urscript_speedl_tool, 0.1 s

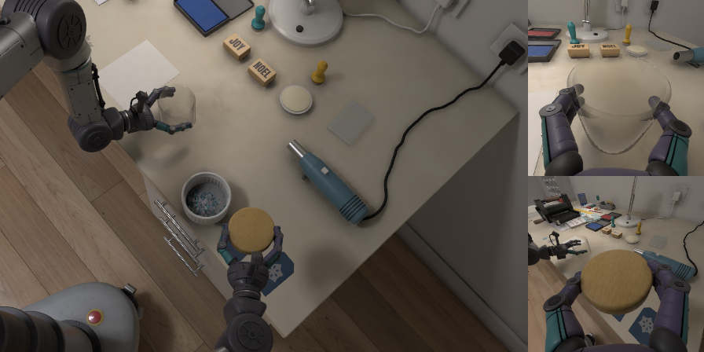R 69 715 199, 8 34 94, 100 0 -8, 63, tips 0 -37 96, 8 37 97, -8 37 97. L -60 861 480, 85 28 45, 47 0 -88, 67, tips 0 40 95, 8 -38 97, -8 -38 97. Camera 902, 11 92 37, 99 -12 0

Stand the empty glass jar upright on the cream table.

speedl(in_tool([-0.020, 0.000, 0.027, -0.27, -0.01, 0.10]), a=5) # right
rq_move(108) # right
set_thumb([0.000, 0.000, 0.000]) # right
set_index([0.000, 0.000, 0.000]) # right
set_middle([0.000, 0.000, 0.000]) # right
speedl(in_tool([0.000, 0.000, 0.000, 0.00, 0.00, 0.00]), a=5) # left
rq_move(42) # left
set_thumb([0.000, 0.022, -0.010]) # left
set_index([0.000, -0.029, 0.000]) # left
set_middle([0.000, -0.029, 0.000]) # left
